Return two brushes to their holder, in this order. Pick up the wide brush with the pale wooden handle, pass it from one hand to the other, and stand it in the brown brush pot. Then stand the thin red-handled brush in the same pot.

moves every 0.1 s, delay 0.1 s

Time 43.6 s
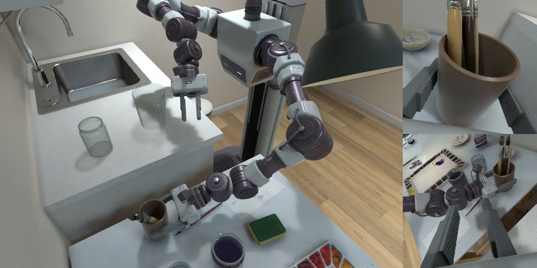C543 R492621389506555417401511500034e456562499 L458674336410526465464500593079e572617369

L494504495
L499503499e490502501
hold
L501499502
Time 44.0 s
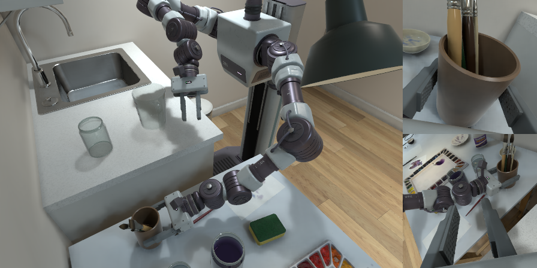C543 R493621389506555417401511500034e456562499 L454676332410525465464500593079e567618370

hold
hold
L500500502500500500525
hold
hold
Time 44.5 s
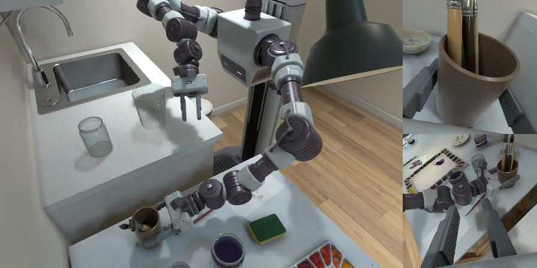C543 R493621389506555417401511500034e456562499 L454676332410526465463500593079e567618370

L501499501
hold
hold
L503498502
